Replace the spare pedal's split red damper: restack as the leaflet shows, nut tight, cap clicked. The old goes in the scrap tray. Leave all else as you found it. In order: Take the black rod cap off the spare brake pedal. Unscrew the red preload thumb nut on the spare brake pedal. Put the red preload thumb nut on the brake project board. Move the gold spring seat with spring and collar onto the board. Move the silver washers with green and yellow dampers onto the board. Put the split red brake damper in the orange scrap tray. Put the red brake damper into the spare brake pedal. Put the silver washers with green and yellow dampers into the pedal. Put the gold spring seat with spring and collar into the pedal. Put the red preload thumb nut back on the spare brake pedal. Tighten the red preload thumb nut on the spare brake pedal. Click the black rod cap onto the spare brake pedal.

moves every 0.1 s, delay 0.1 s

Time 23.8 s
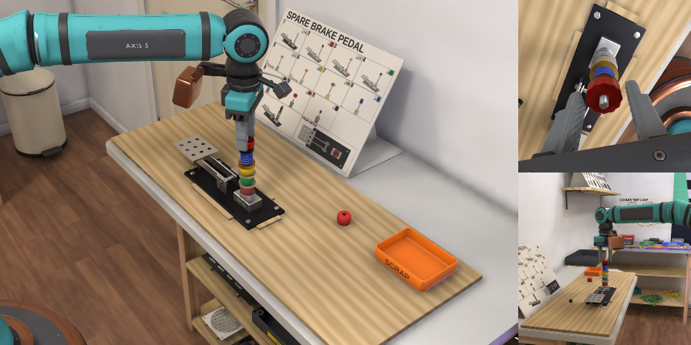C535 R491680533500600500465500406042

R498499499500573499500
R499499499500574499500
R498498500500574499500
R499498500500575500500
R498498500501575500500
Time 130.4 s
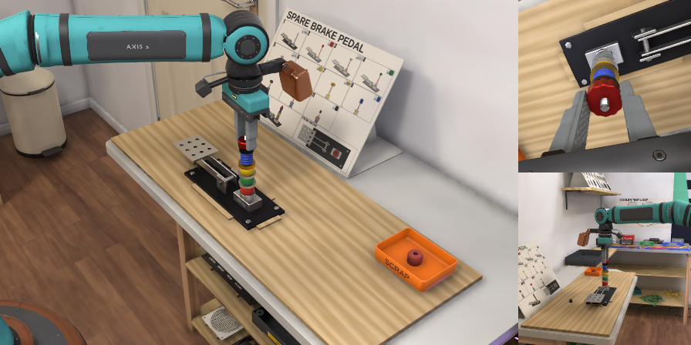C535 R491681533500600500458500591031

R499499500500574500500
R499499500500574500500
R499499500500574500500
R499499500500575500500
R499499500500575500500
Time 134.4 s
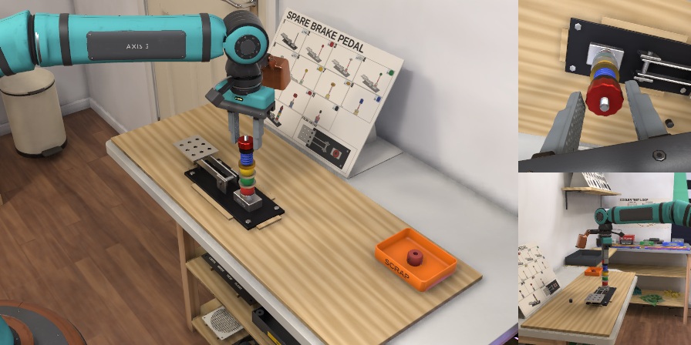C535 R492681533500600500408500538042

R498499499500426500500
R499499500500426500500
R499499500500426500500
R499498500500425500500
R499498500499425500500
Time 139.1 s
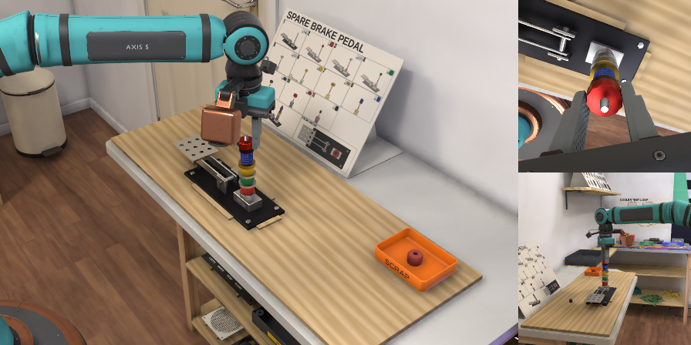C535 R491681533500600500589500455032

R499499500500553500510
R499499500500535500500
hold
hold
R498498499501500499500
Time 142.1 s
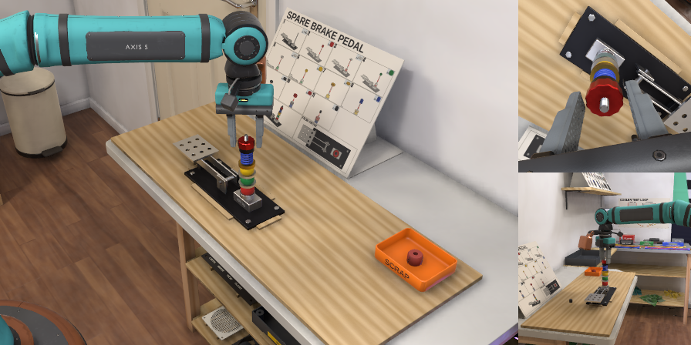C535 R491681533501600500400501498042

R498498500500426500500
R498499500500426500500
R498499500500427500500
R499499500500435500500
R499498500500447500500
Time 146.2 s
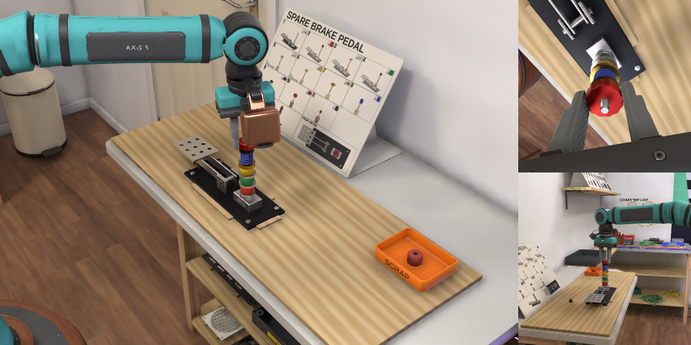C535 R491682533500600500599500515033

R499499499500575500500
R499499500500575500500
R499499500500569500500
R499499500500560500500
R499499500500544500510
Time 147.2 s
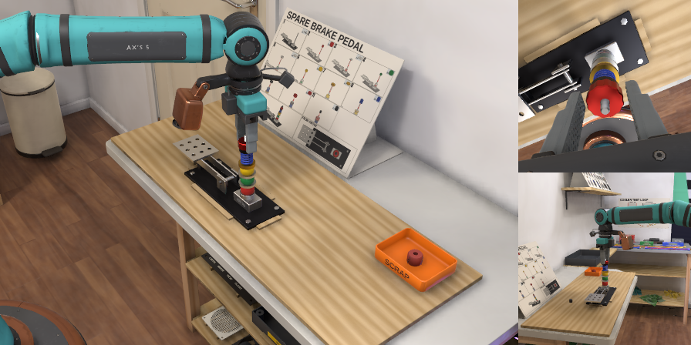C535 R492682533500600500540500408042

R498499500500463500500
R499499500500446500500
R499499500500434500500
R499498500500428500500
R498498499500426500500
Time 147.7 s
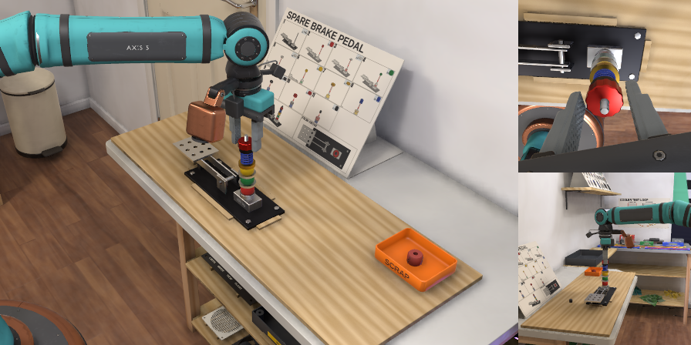C535 R492682533500600500585500448042

R498498499500426500500
R498499499500425500500
R499499500500425499500
R499499500500425499500
R499498500500425499500
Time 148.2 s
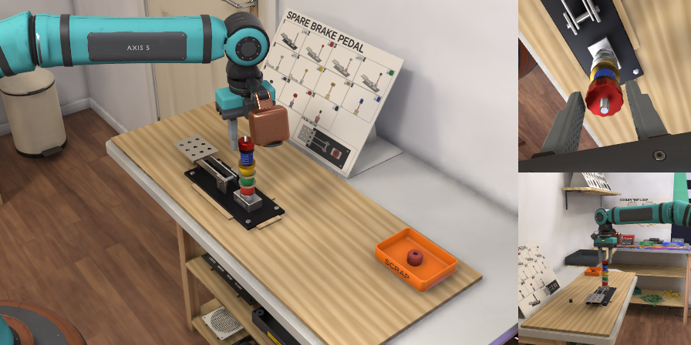C535 R492682533500600500588500547042

R498498500500425500500
R498498500500426500500
R498499500500426500500
R499499499501426500500
R499499499501425500500
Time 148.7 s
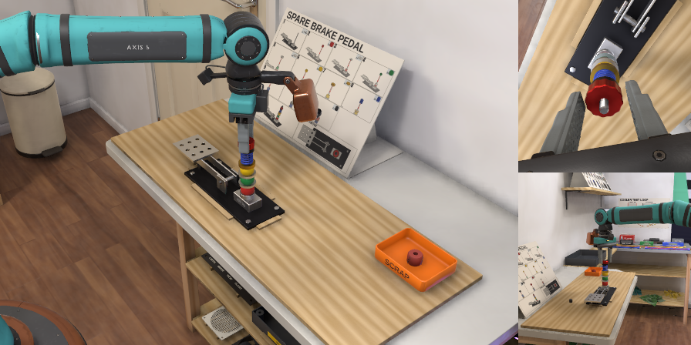C535 R491682533500600499505501600042

R499498499501425500500
R499498500500425500500
R498498500500425499500
R499498500500425500500
R499499499500425500500
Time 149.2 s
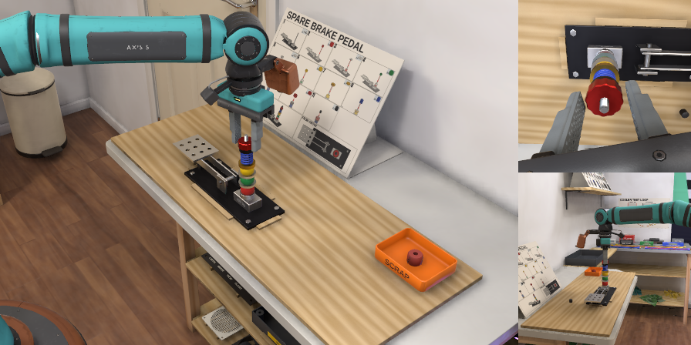C535 R491682533500600500416500554042

R499499499500426500500
R499499499500426500500
R498498500500431500500
R498498500500439501500
R499498500500455501500
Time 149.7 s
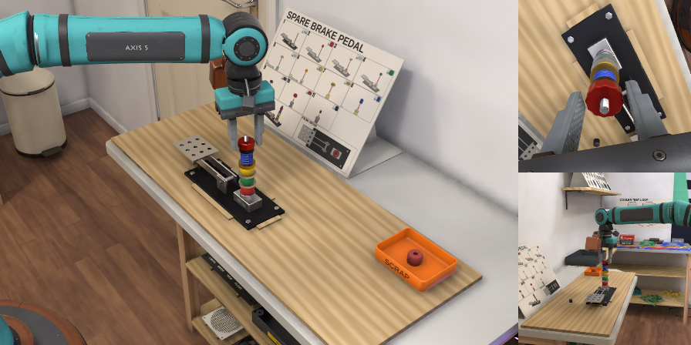C535 R491682533501600500409501458042

hold
R499499500500488500500
hold
hold
hold
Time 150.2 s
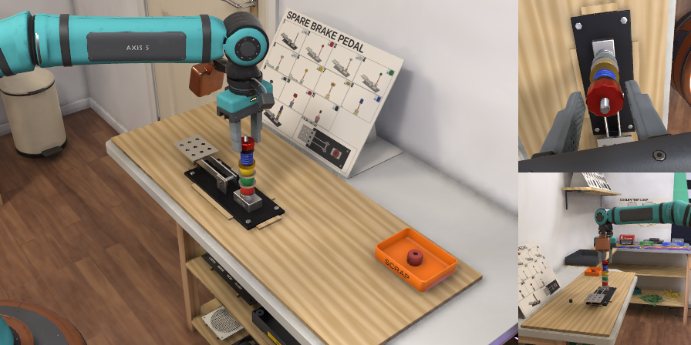C535 R491682533500600500427500432042

R499498499500501500460
R499498499500501500460
R499498499500500500467
hold
R499498500500502500500
R499498500500514500500
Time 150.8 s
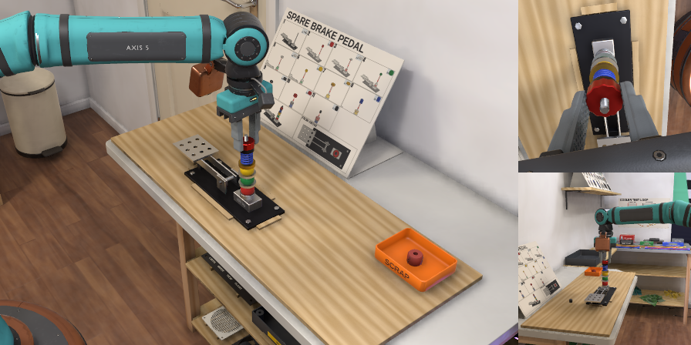C535 R491682533500600500427500432032

R499498500500528500500
R499498500500544500500
R499498500500556500500
R499498499500563500500
R499498499500566500500
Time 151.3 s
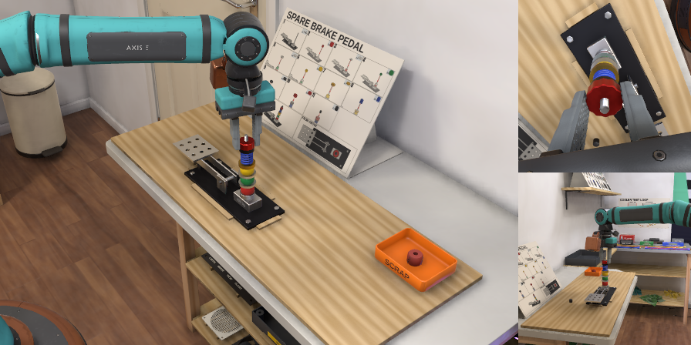C535 R491682533500600500403500475032

R499498499500566500500
R499498499500566500500
R499499500500566500500
R499499500500567500500
R499499500500567500500
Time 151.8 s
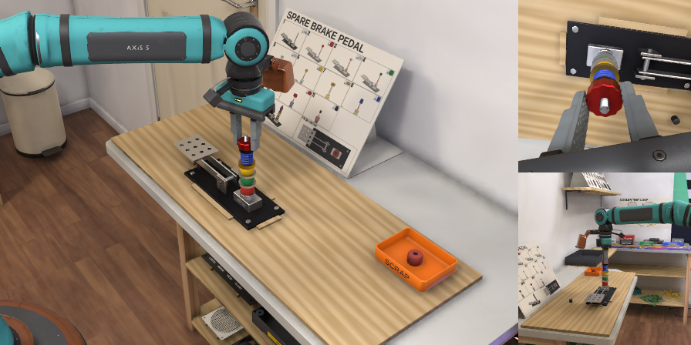C535 R491682533500600500421500562032

R499499500500566500500
R499499500500560500500
R499498500500553499500
R499498500500546499500
R499498500500541499500
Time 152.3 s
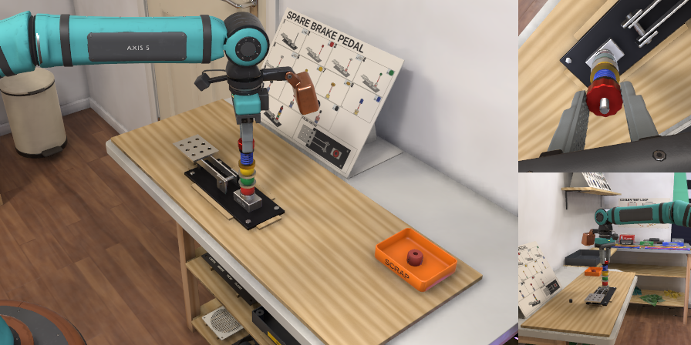C535 R491682533500600500494500600032

R499498500500539499500
R499498500500538500500
R499498500500538500500
R499498500500537500500
R499498500500537500500
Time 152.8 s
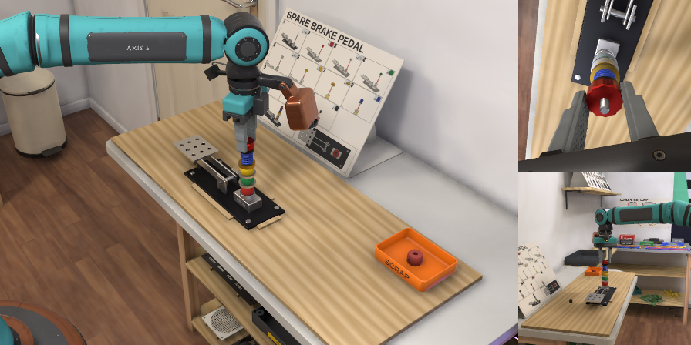C535 R491682533500600500546500589032

R499498500500538500500
R499498500500538500500
R499498500500537500500
R499498500500531500500
R499499500500499500500
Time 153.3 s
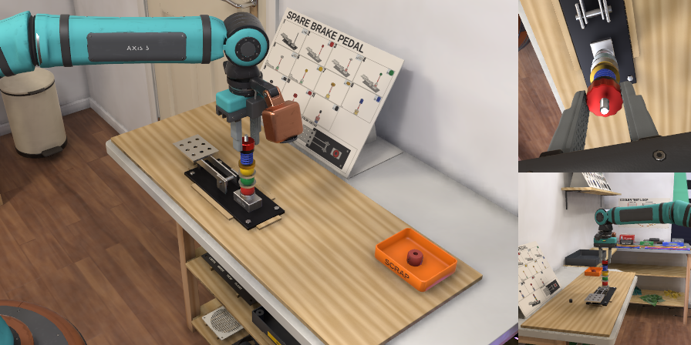C535 R492682533500600500583500555033

hold
hold
hold
hold
R499499500500499500516
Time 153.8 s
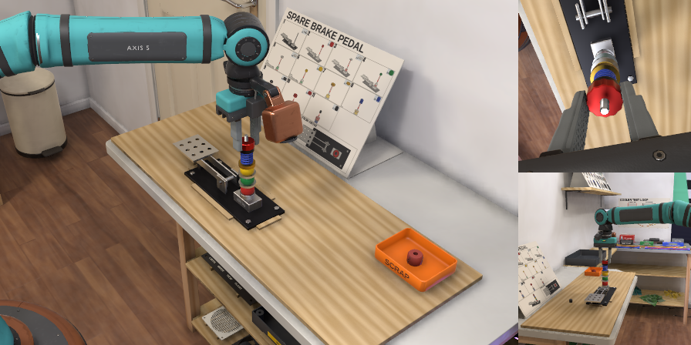C535 R491682533500600500581500559032

hold
hold
R498498499
hold
hold
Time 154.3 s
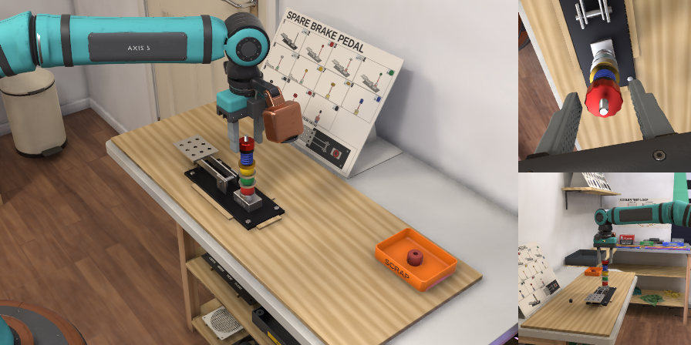C535 R492682533499600500580501560048

hold
R499493500
R499486500
R499473500500500499500
R498464502
R498461510
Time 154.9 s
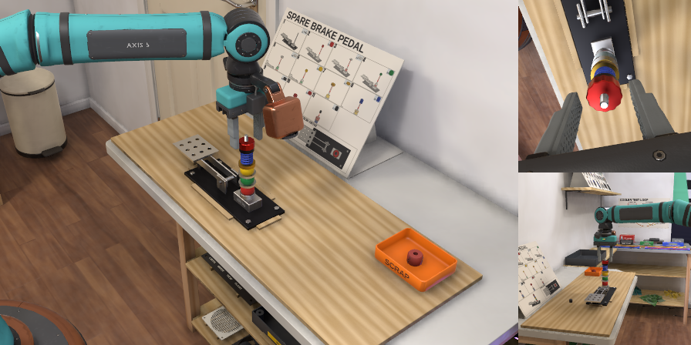C535 R492679533499600500580500560048

R497466522
R498477539
R497488554500500500487
R497501564
R496511568
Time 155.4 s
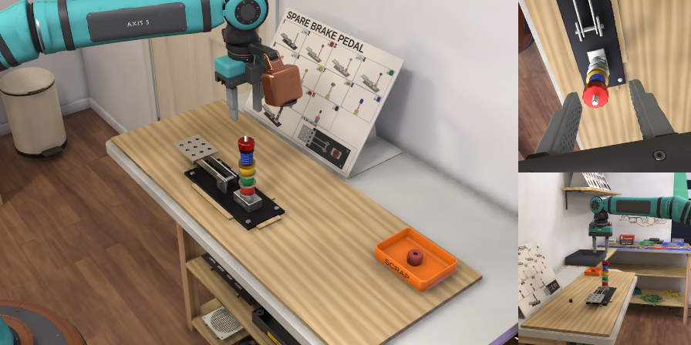C535 R491667543500600500580500560042

R496520567
R496528565
R497537561501501500500
R496544556
R497552549
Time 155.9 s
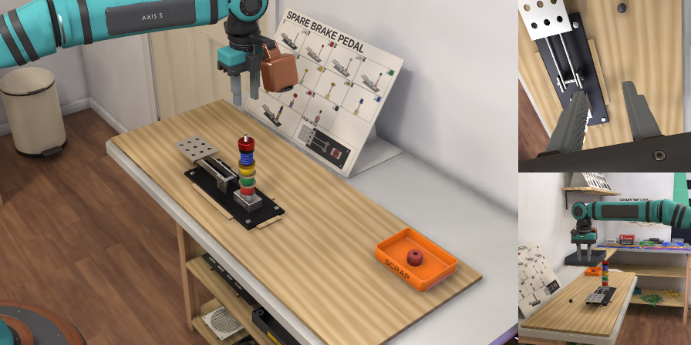C535 R491676569500600499581500559035

R497557542
R497559531
R498558522
R498551513
R498541507
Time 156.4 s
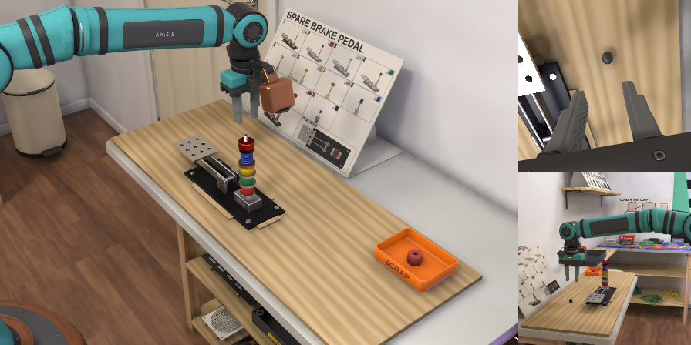C535 R490698585500600500581500559035

R498529503
R499520501
R499511501
R499505500
hold
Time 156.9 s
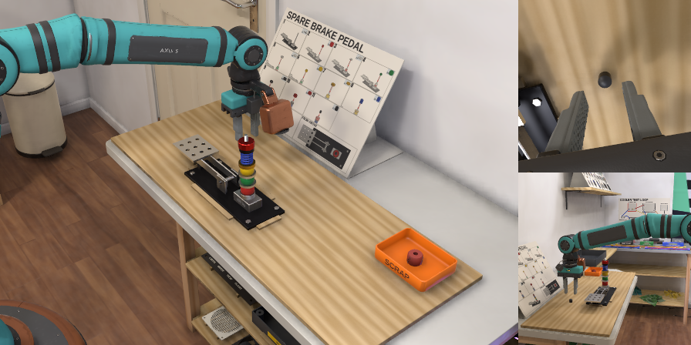C535 R490711587500600500581500559035

hold
hold
R499504500
R499510500
R499517500
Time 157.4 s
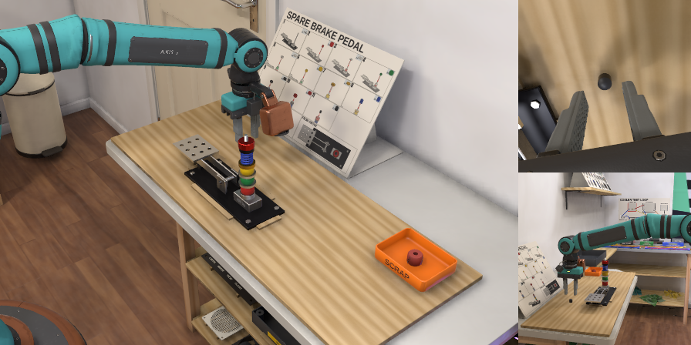C535 R490712587500600500581500559035

R499521500
R499519500
R499515500
R499508500
hold
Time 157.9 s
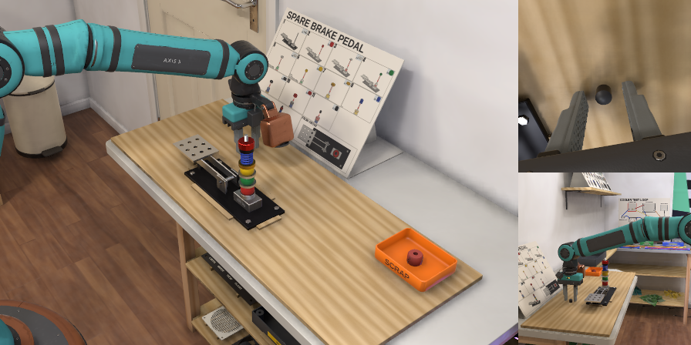C535 R491720587500600500581500559035

hold
hold
R499499499500500499465
hold
hold
R499498500500500500500
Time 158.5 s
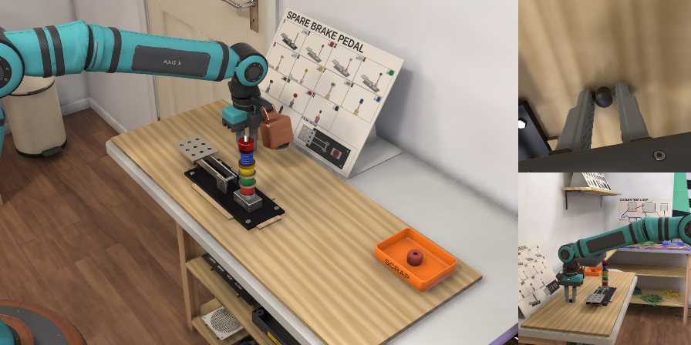C535 R490721587501600500581500559015

hold
hold
hold
hold
R499493500
R499487500
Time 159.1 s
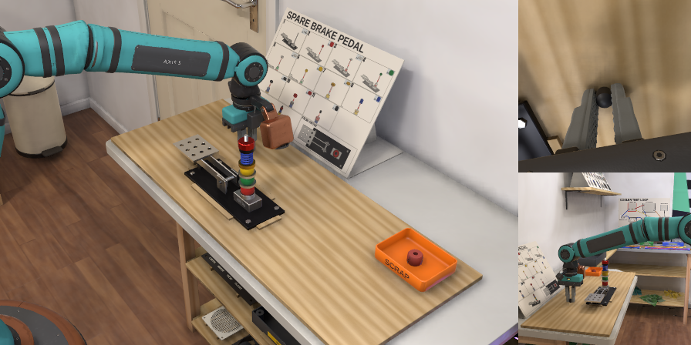C535 R491720587500600500581500559015

R499474499
R498461497
R498448494
R499438491
R499434484
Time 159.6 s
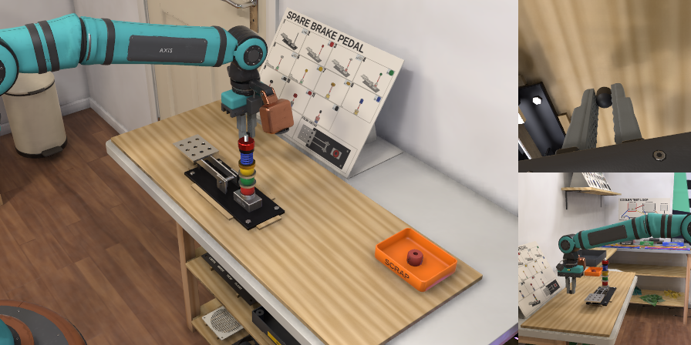C535 R490708586501600500581499559015

R499434478
R499436469
R499440463
R500445456
R500450450
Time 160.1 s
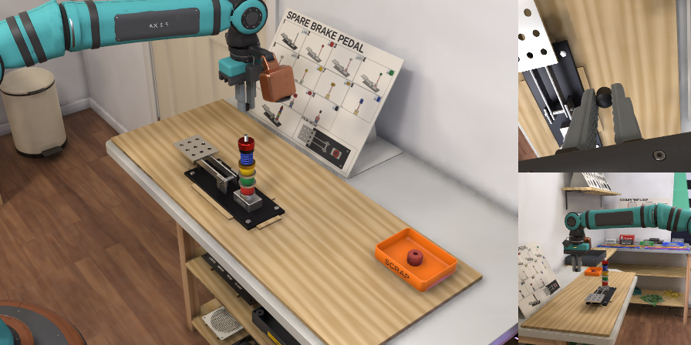C535 R491683576500600500581499559015

R500457444
R500463439
R500471435
R500478434
R500490436
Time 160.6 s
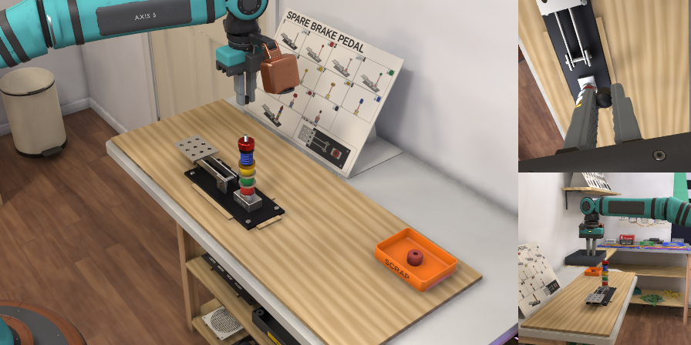C535 R491668553500600501581499559015

R500500442
R500510455
R499516470
R499517483
R499514492
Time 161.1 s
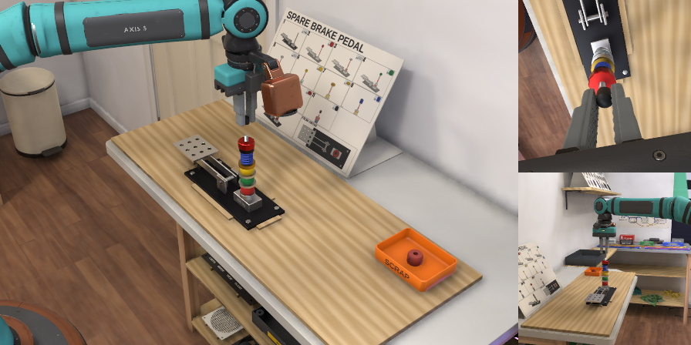C535 R491670534500600500581500559015

R499508496
hold
hold
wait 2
R499500500
R498502500
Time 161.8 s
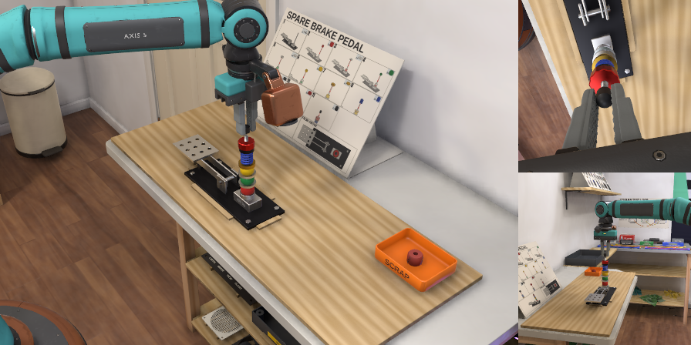C535 R492673532500600500581500559015

R498504501
R498505500
R499505500
R499505500
R499505500
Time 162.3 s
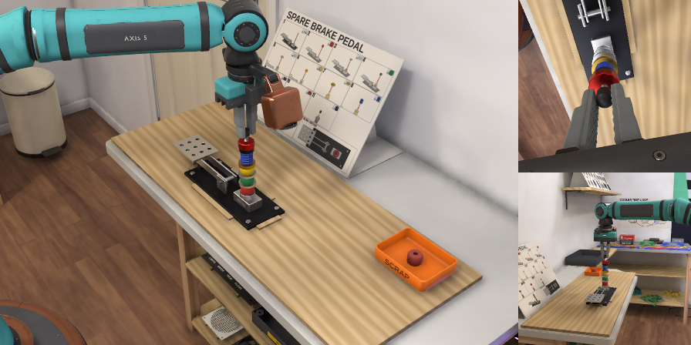C535 R492675533500600500581500559015

R498505500
R498505500
R499505500
R499505500
hold
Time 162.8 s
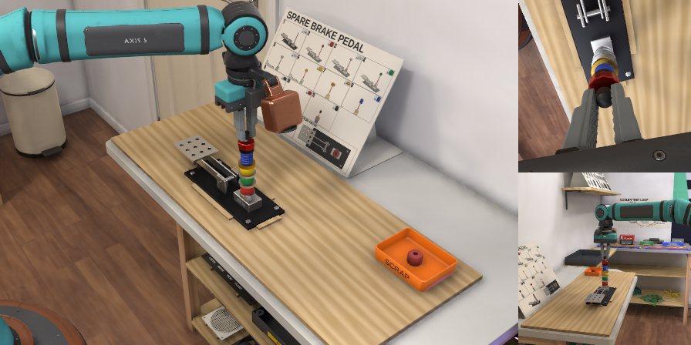C535 R491677533501600500581499559015

hold
R499502500
R499500500
R499499500
R499497500
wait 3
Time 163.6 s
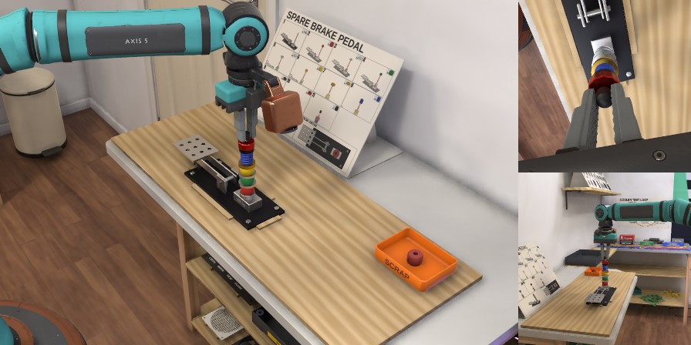C535 R492677533500600500581500559015

R498497500500500500521
hold
hold
hold
R499496500
R499492500
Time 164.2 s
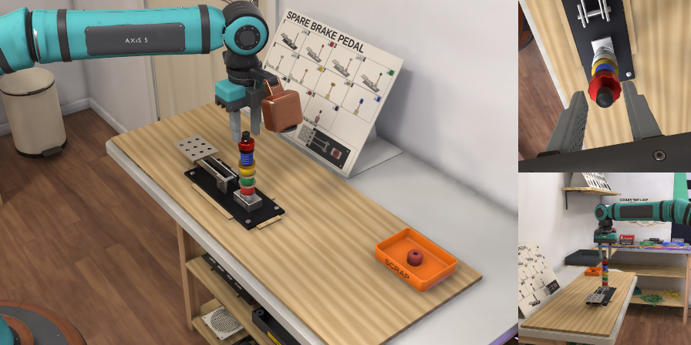C535 R491676533500600500581500559036

R499484499
R498473499
R493462497
R485453495
R475451491500500500540
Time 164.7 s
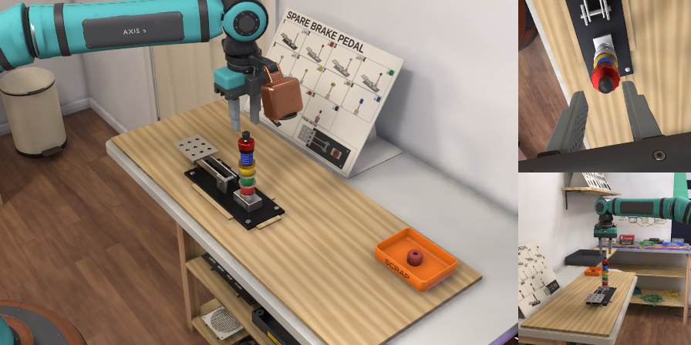C535 R491668532500600500581500559036

R466456488500500500540
R462464486500500500540
R465472487500500500521
R471479489
R479486493
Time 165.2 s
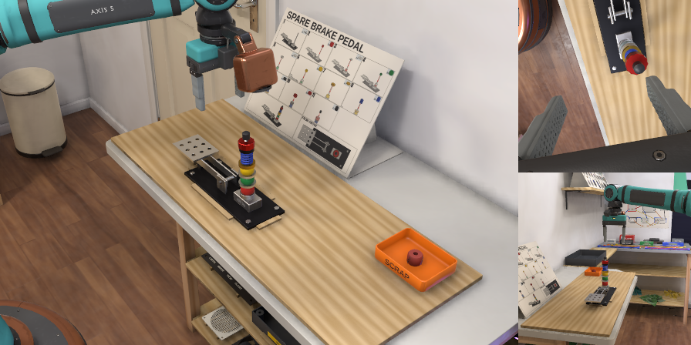C535 R478653528500600500581500559080

R486491495
hold
hold
hold
hold
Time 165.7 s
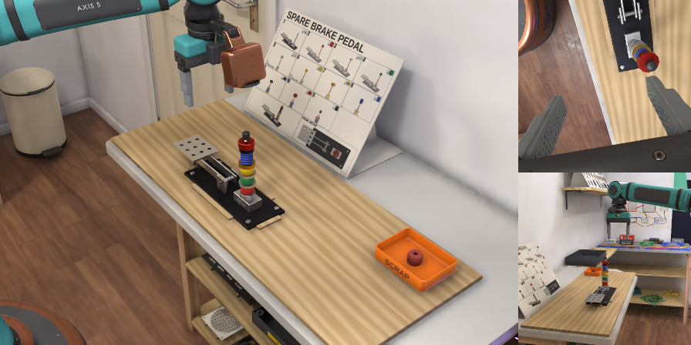C535 R474650526500600500581500559080

hold
hold
hold
hold
hold
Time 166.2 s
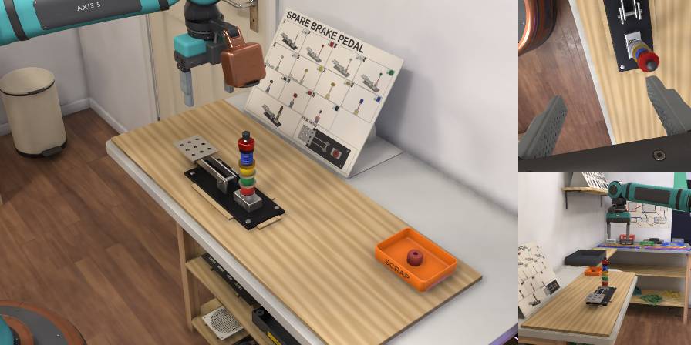C535 R474650526500600500581500559080

hold
hold
hold
hold
hold
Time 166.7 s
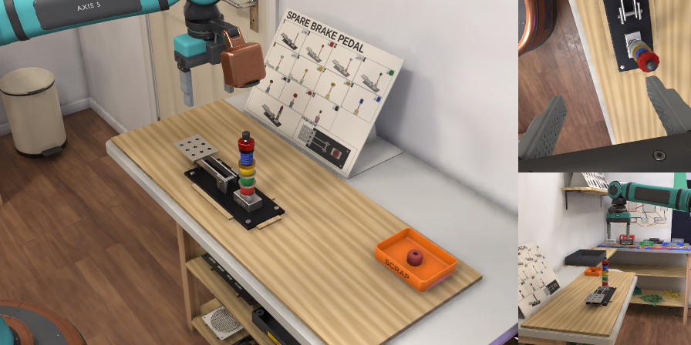C535 R474650526500600500581500559080

done
